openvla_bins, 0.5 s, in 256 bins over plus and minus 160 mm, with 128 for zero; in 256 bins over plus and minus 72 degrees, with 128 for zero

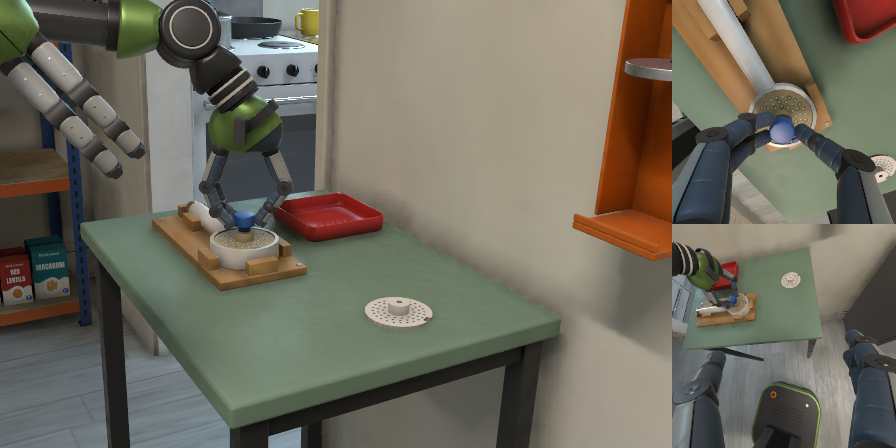R -208 -87 673, 46 60 66, 52 42 -74, 126, tips 0 -75 146, 12 74 147, -12 74 147. L -115 -11 1022, -4 94 33, 100 6 -6, 21, tips 0 20 144, 12 -18 146, -12 -20 146. Base. Camera 1256, 3 -94 -33

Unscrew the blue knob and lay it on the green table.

128 128 128 128 128 128 255 128 128 128 128 128 128 128 128 128 127 129 127 125 216 160 75 128 135 129 128 123 128 128 124 128 128 128 128
